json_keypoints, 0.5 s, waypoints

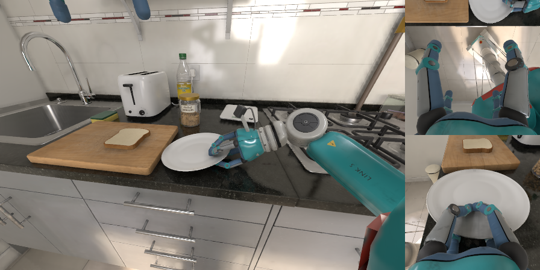R 378 -265 27, 69 57 -46, 20 -75 -63, 7, tips 0 -5 122, 7 0 123, 0 15 122, -13 0 122. L 351 -49 305, 0 0 -100, 0 -100 0, 126, tips 0 73 123, 73 0 123, 0 -73 123, -73 0 123. Camera 148 -55 255, 70 -53 -48, -60 -80 0
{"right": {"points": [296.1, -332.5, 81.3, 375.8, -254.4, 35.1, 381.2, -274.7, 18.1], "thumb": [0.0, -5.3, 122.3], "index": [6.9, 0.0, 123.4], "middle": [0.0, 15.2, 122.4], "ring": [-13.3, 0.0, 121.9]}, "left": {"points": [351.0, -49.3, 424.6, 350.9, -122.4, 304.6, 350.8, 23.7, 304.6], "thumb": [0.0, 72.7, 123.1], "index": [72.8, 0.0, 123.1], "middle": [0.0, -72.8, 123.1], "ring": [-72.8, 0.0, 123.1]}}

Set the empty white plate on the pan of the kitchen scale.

{"right": {"points": [287.5, -340.0, 80.6, 369.9, -262.5, 39.1, 374.4, -276.9, 26.0], "thumb": [0.0, 14.9, 107.4], "index": [-23.8, 0.0, 96.7], "middle": [0.0, -13.5, 102.6], "ring": [14.6, 0.0, 101.5]}, "left": {"points": [351.4, -48.7, 424.5, 351.3, -121.7, 304.5, 351.3, 24.4, 304.5]}}
